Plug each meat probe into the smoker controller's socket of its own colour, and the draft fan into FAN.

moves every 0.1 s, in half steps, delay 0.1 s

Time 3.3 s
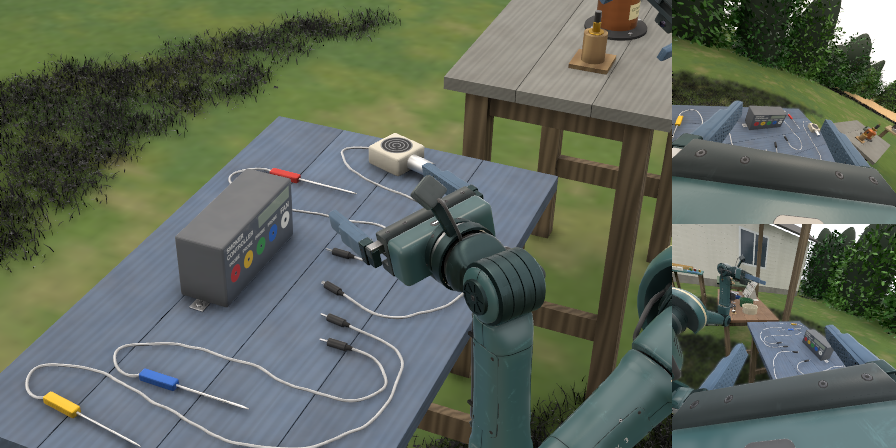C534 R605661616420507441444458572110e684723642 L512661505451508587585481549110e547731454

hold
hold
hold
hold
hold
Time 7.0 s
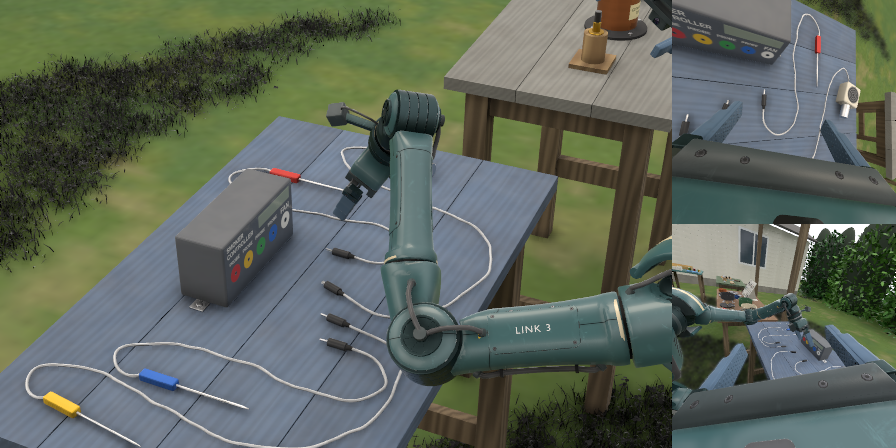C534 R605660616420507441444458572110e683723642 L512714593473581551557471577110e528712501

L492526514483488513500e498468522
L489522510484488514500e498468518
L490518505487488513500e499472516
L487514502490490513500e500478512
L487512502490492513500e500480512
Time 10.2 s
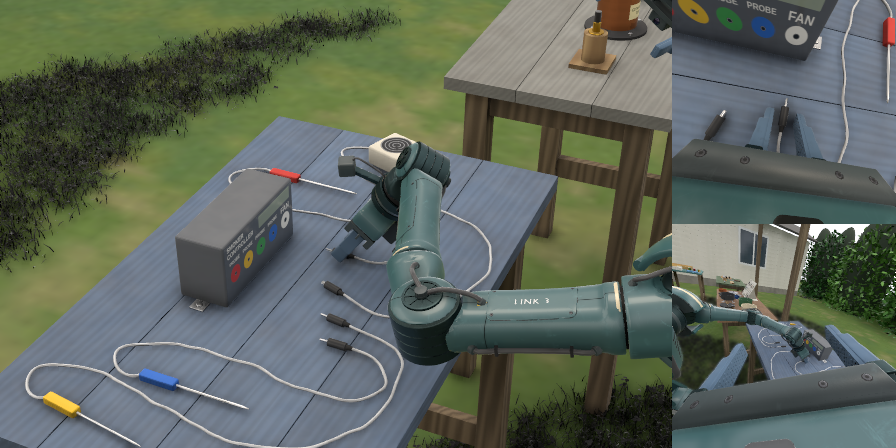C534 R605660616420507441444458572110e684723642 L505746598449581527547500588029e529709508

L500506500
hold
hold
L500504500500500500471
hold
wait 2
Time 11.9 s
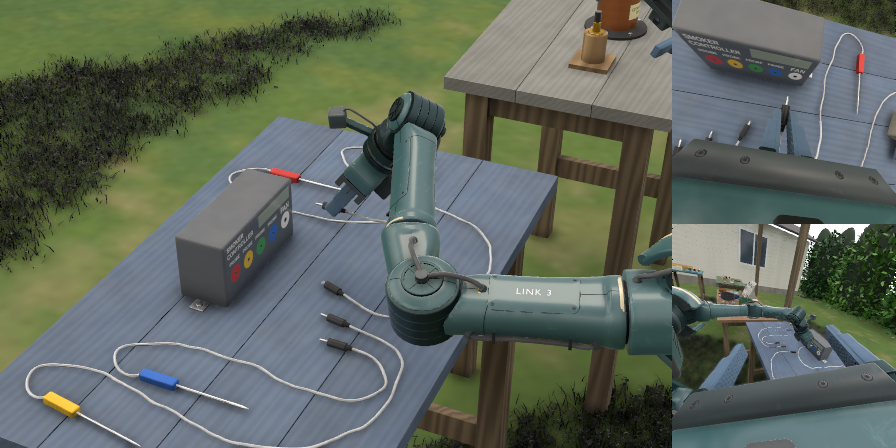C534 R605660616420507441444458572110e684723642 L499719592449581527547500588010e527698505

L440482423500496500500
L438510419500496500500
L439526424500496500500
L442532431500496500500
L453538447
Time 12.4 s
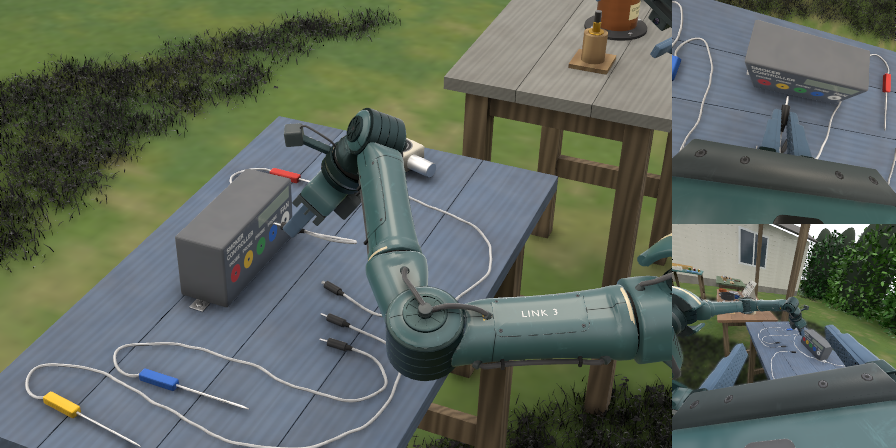C534 R605660616420507441444458571110e684723642 L485720574448581526544500590010e526698490

L463548465
L472556485e503508480
L480558497e501510494
L483546504
L485534509
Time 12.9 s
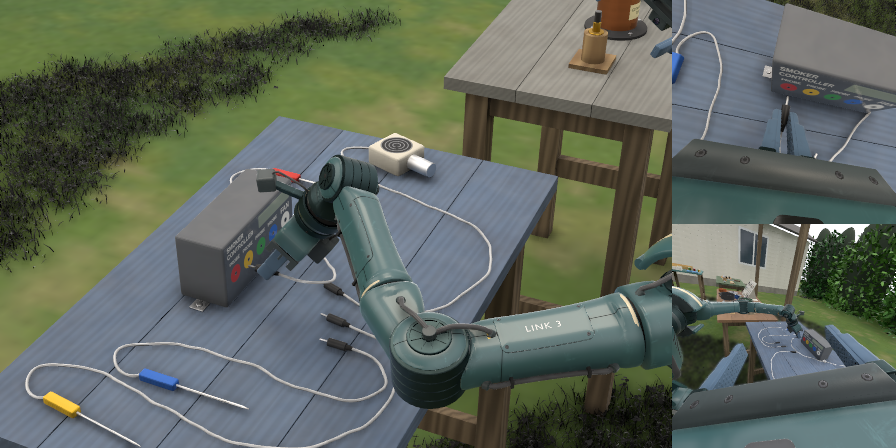C534 R605660616420507441444458572110e684723642 L477734568448581526544500590010e527702482

L486520508
L492508505
hold
hold
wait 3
L496500502
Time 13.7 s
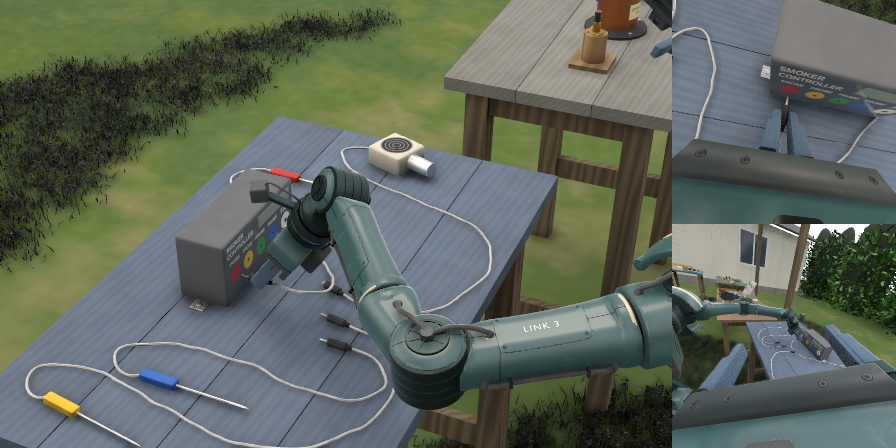C534 R605660616420507441444458572110e684723642 L475736569448581526544500590010e527703484

L494500506
L494500506
L492498505
L491498504
L490500505
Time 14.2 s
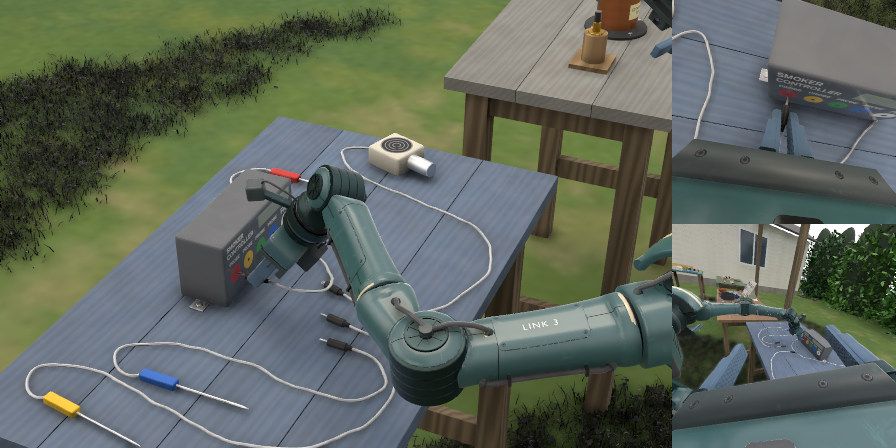C534 R605660616420507441444458572110e684723642 L473736570448581526544500590010e527703485

L490500505
L490500505
L489498507
L486498508
L485498509501500503500
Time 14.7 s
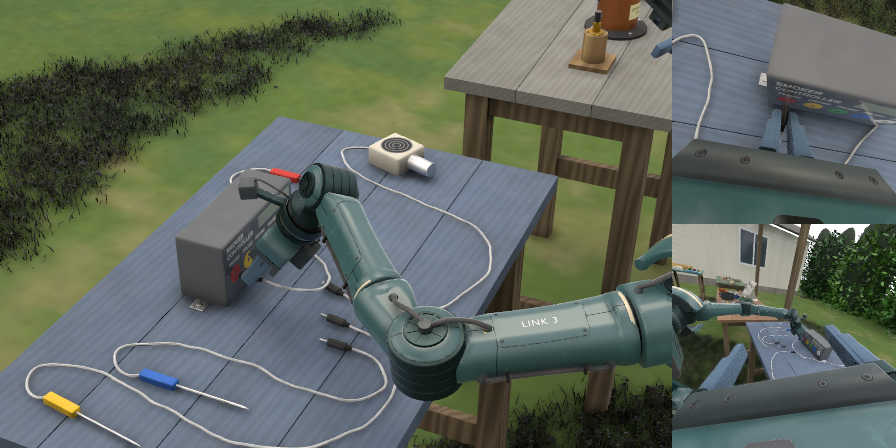C534 R605660616420507441444458571110e684723642 L471736571448582525543500590010e527703488

L486498508
L482500510
L478500512
L500502500500500500500
L506500499502500501500
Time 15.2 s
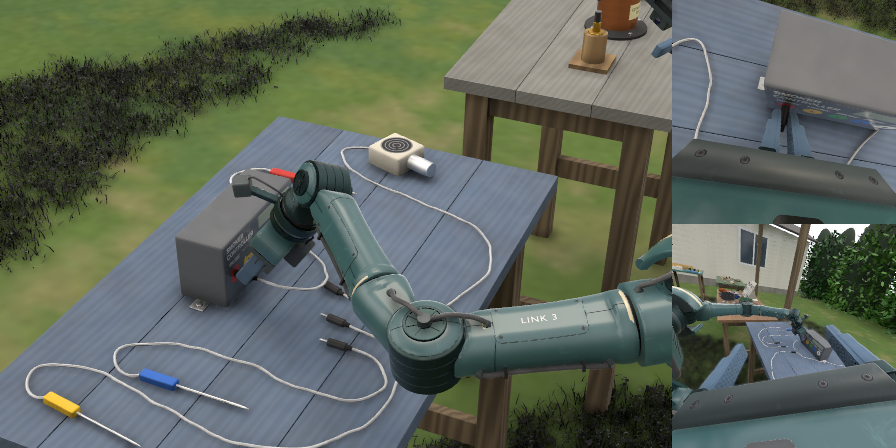C534 R605660616420507441444458572110e684723642 L469737571449582524543501590010e527703490

L506500499
hold
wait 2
L500498500500500500500
hold
hold
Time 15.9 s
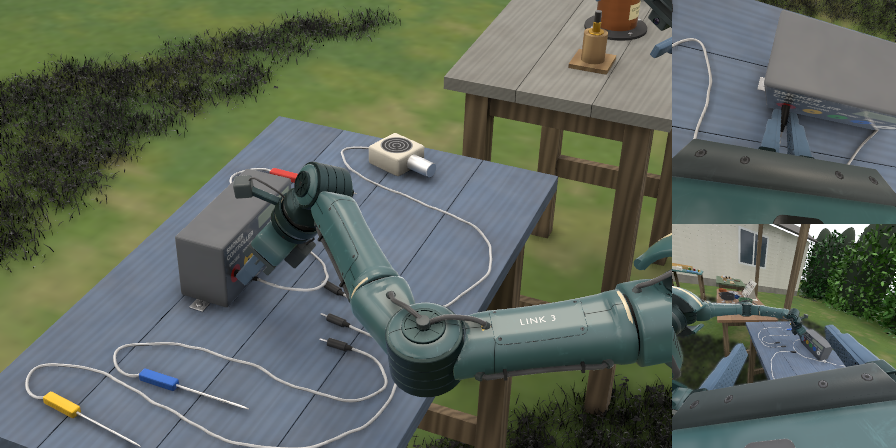C534 R605660616420507441444458572110e684723642 L469737571448582525543500590010e527703489

hold
L501500498500500500518
hold
hold
hold
L500500500
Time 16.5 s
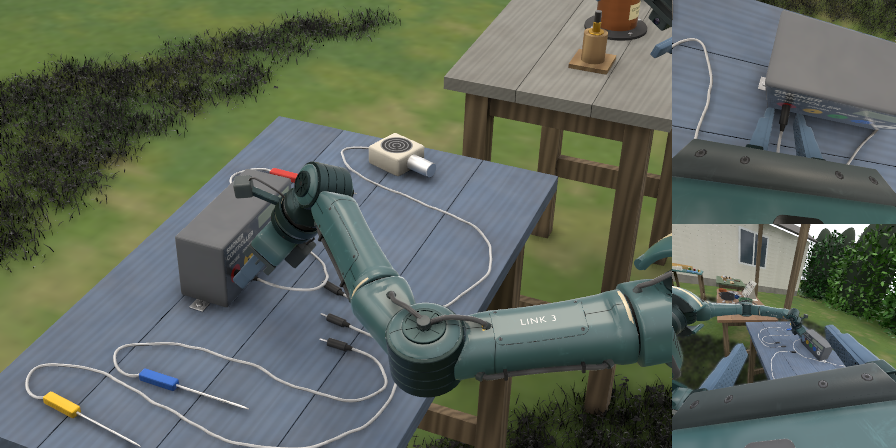C534 R605660616420507441444458572110e684723642 L469736571448582525543500590028e527703489

L511482497502500501500
L526460493
L542452493500506500500
L555462499500514500500
L565480505500522500500
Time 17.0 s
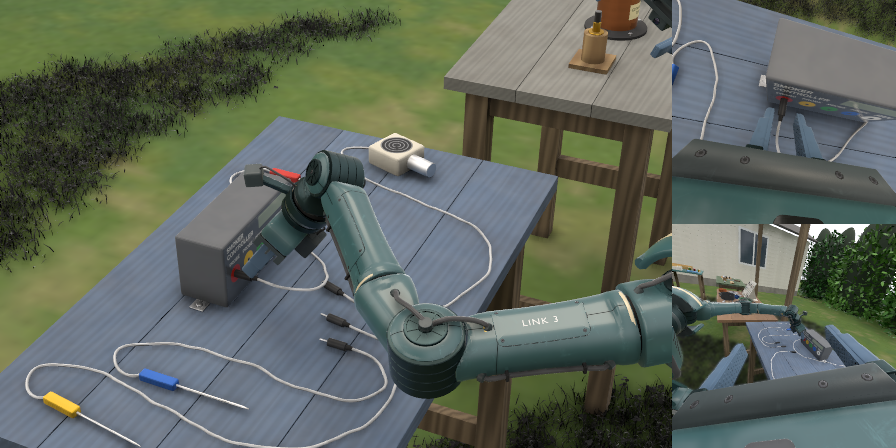C534 R605660616420507441444458571110e684723642 L474730570448581526545500590028e527701486

L572494509500530500500
L570504513498534499500
L563508513498534499500
L560524514500526500500
L562544510
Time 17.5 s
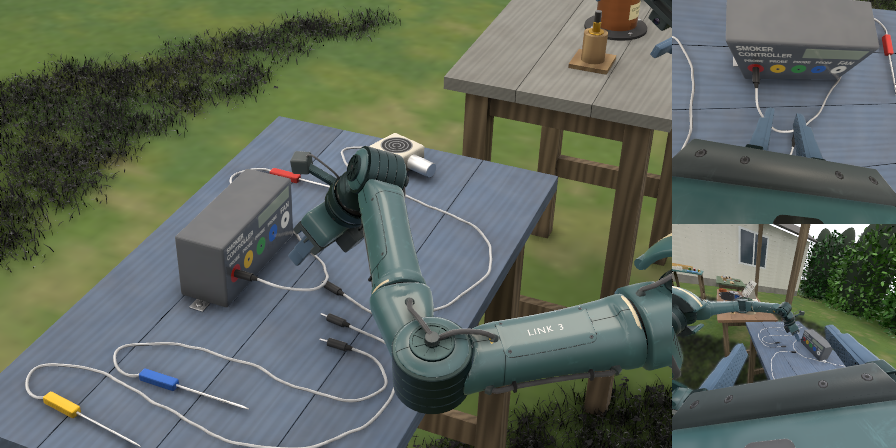C534 R605660616420507441444458572110e684723642 L493728573457581539568501573028e528702478

L552552507501504498500
L533546504
L515532502
hold
L502502501
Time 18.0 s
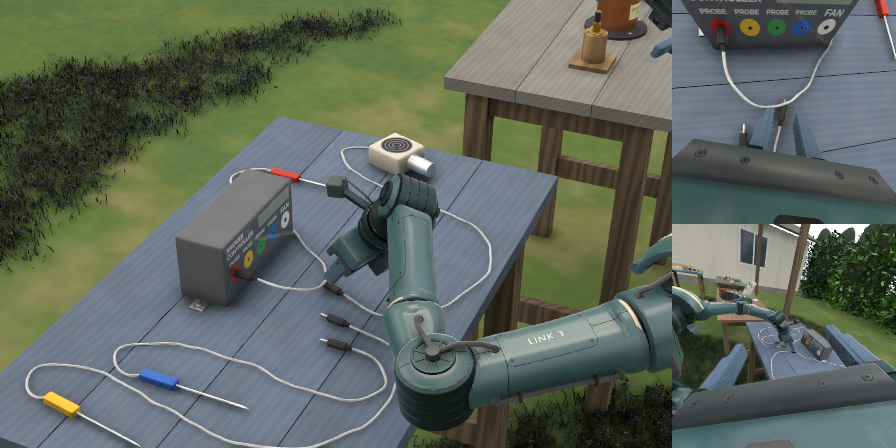C534 R605660616420507441444458571110e684723642 L503739574459581541570500571028e528705477

hold
L500500500
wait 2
L499516497497500501496
L500532496
L498534499498498499500
L493522503
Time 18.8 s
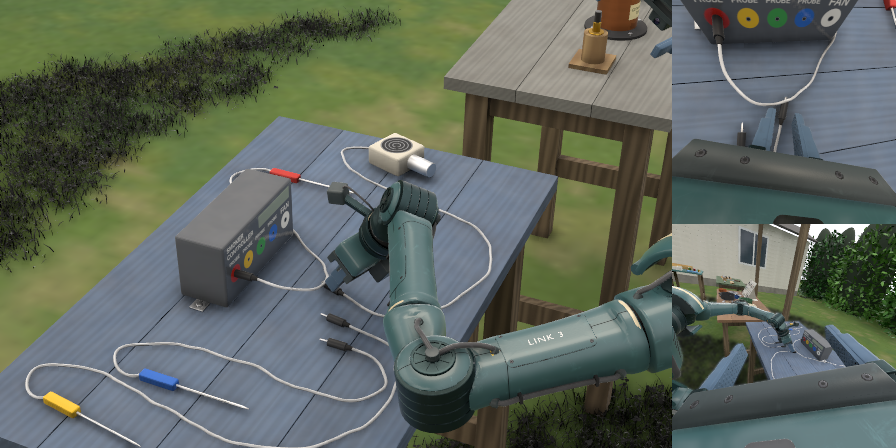C534 R605660616420507441444458572110e684723642 L503742574458582540570501571024e529706477

L490514508
L489510510
L493506507
hold
hold
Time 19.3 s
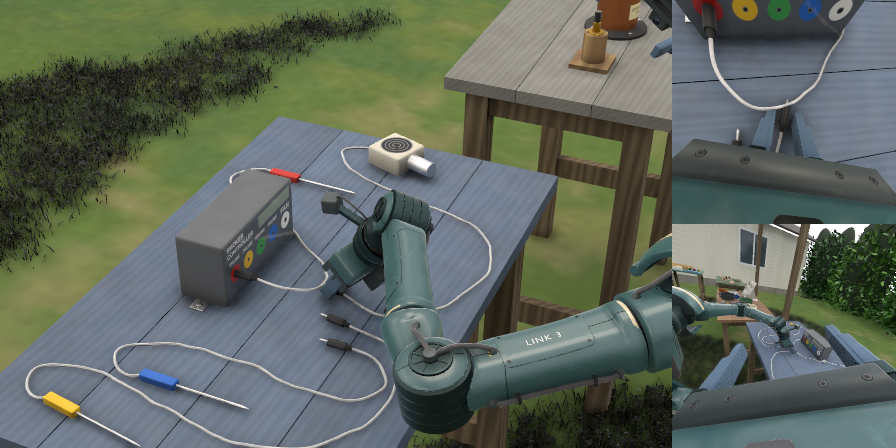C534 R605660616420507441444458572110e684723642 L501746576459582540570500572024e528707479

hold
L500500500500500500476
hold
hold
hold
hold
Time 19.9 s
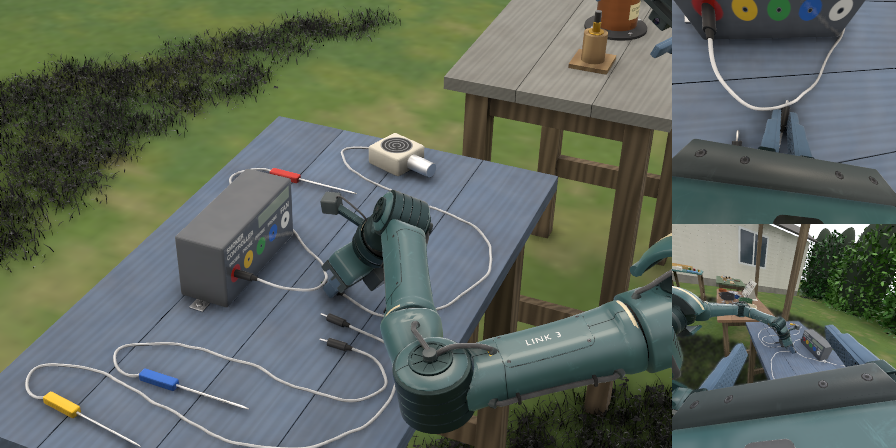C534 R605660616420507441444458572110e684723642 L501746576459582540570500572010e528707479

hold
L506498494
L517494484
L519472484
L512440496e497476498
L499414513e492470521
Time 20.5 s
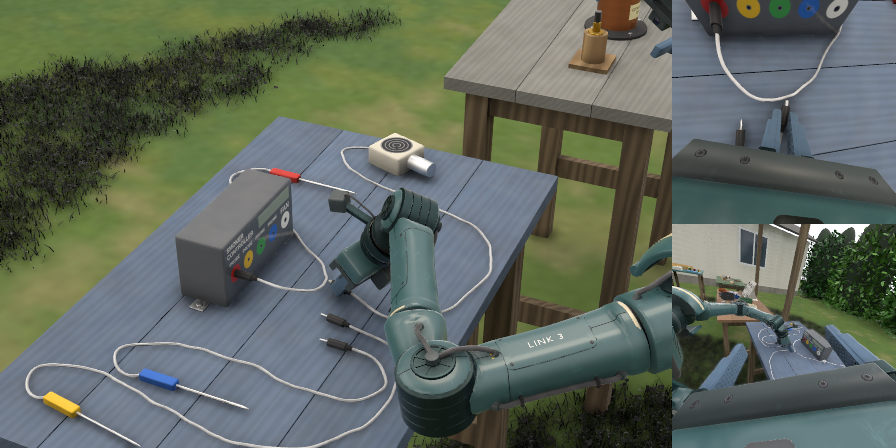C534 R605660616420507441444458571110e684723642 L504742573459582540570500572010e529706476

L494404529e489470540
L490420543500494500500
L485454554500482500500
L481488568502472501500
L478512581502468501500
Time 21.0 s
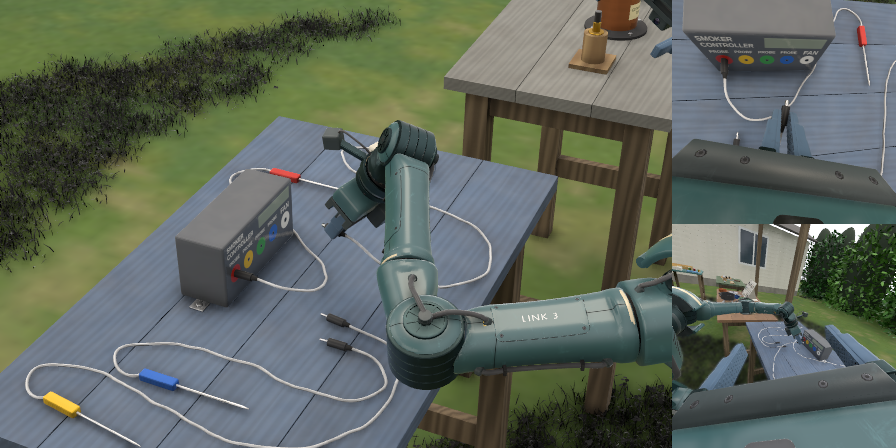C534 R605660616420507441444458572110e684723642 L500724585455582535561500579010e526700494

L477524578502468501500
L479528567502472501500
L477532552501480503500
L477538537501490503500
L476538523
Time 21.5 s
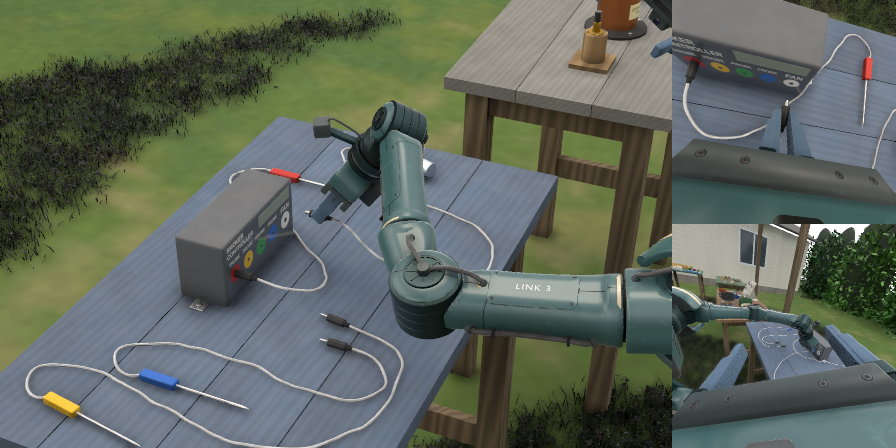C534 R605660616420507441444458572110e684723642 L495731601448582525544500590010e529701512

L477530514
L483518508
L492506505
hold
hold
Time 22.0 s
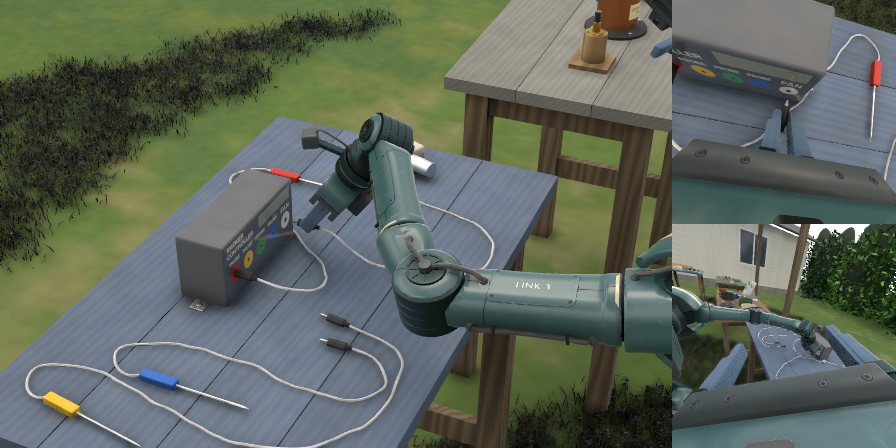C534 R605660616420507441444458572110e684723642 L491736604448581525544500590010e530704516

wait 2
L497500501
L494500501
L493500503
L493500503499498497500
L493500503
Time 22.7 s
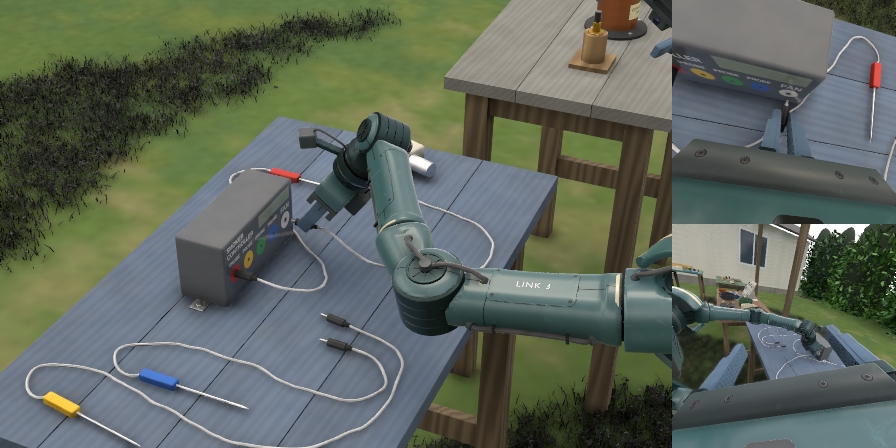C534 R605660616420507441444458572110e684723642 L490736604448581525543500590010e530704516

L493500503
L492502505
L491502506
L490500505
L488500504
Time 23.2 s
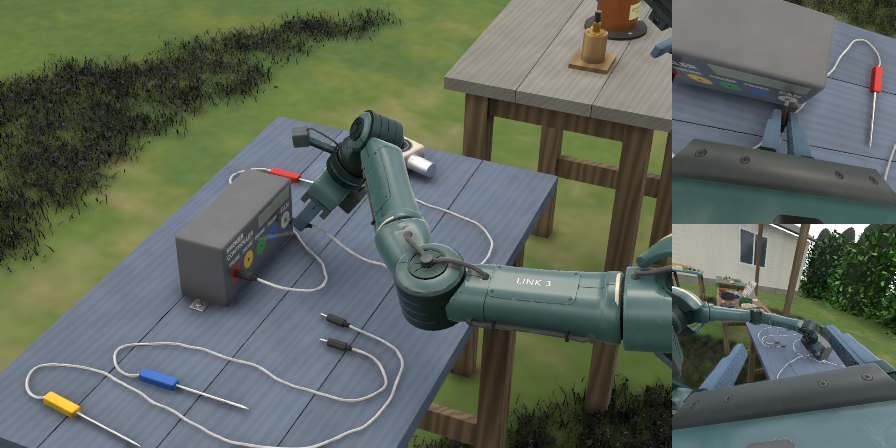C534 R605660616420507441444458572110e684723642 L488737605449582524543500590010e531703519

L488500504
L487500506
L483500508
L480500509
L478500510
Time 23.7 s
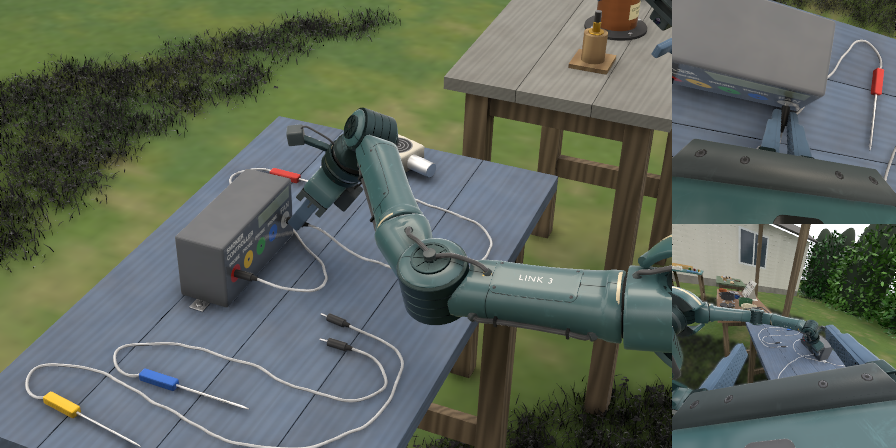C534 R605660616420507441444458571110e684723642 L487737606450583523543500590010e532702521

L499502502500500500500
L506500499501500503500
hold
hold
hold
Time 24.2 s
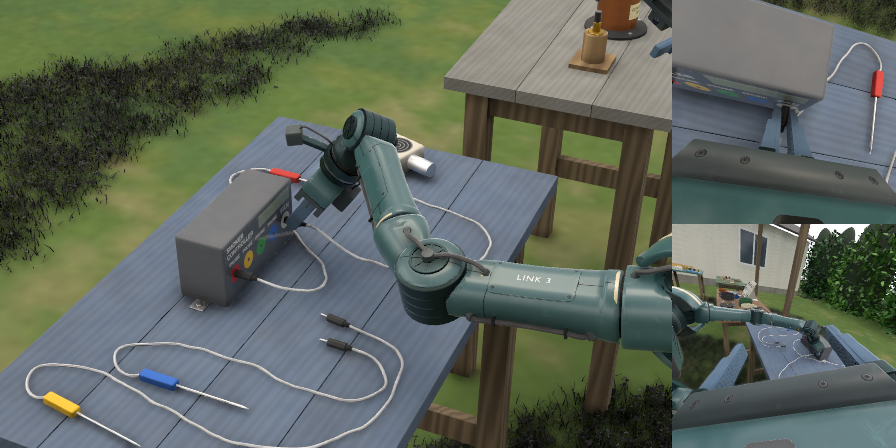C534 R605660616420507441444458572110e684723642 L486737606449582524543501590010e531703520

hold
L500500500500500500500
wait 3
L501500498500500500518
hold
hold
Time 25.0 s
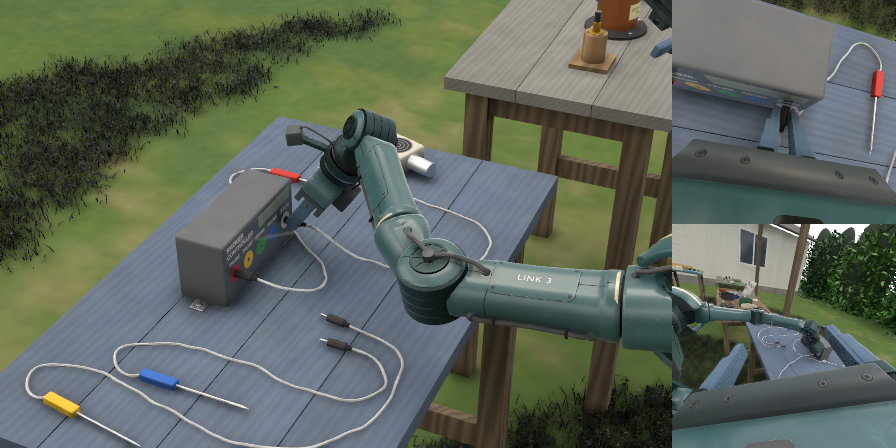C534 R605660616420507441444458572110e684723642 L486737606448582524543501590022e531703520

hold
L502498501
L511478493502500501500
L523458482
L527454456
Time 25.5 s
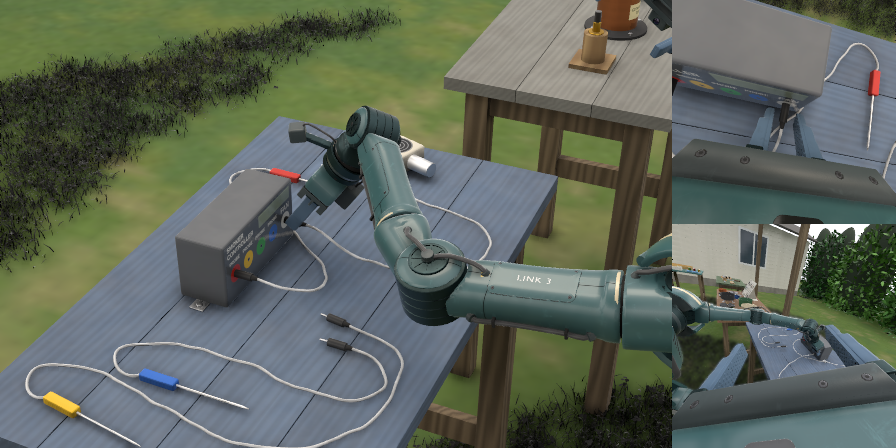C534 R605660616420507441444458572110e684723642 L489732604448582524543500590028e530701518

L529466431501500498500
L527484411
L524496402
L523502399
L524504397
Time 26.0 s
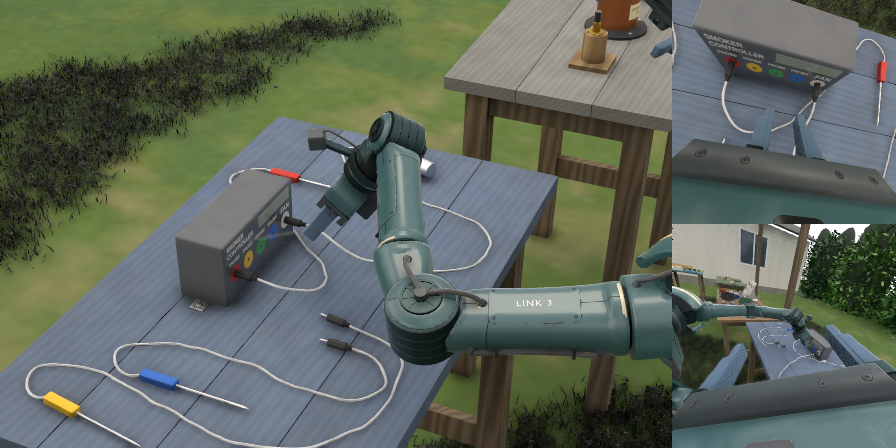C534 R605660616420507441444458571110e684723642 L495727585448582525543499590028e527701500

L524502397499500497500
L524504397
L523512399
L523520406
L520536416
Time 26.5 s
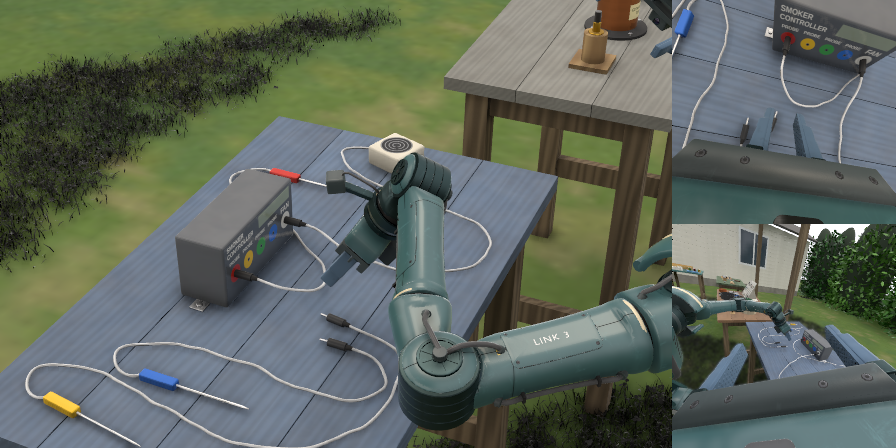C534 R605660616420507441444458571110e684723642 L502730556449582525543499590028e530701468

L517548428498502499500
L512548446
L509538463499500497500
L504522482
hold
